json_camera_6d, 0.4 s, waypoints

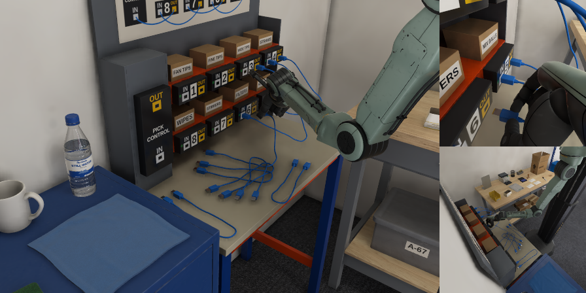R 161 -113 1503, -39 60 69, 65 -35 67, 3, tips 22 39 128, 24 69 132, 8 55 75, -14 52 67. Base. Camera 714, 2 -88 -48
{"arm": {"position": [0.161, -0.113, 1.503], "rotation": [-0.652, -0.714, 0.254, 0.649, -0.354, 0.673], "gripper": 0.003, "thumb": [0.022, 0.039, 0.128], "index": [0.024, 0.069, 0.132], "middle": [0.008, 0.055, 0.075], "ring": [-0.014, 0.052, 0.067]}, "base": [0.000, 0.000, 0.000]}

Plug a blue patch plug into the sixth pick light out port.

{"arm": {"position": [0.152, -0.122, 1.509], "rotation": [-0.660, -0.712, 0.240, 0.650, -0.382, 0.657], "gripper": 0.000, "thumb": [0.023, 0.049, 0.125], "index": [0.027, 0.058, 0.126], "middle": [0.008, 0.055, 0.076], "ring": [-0.014, 0.053, 0.067]}, "base": [0.000, 0.000, 0.000]}
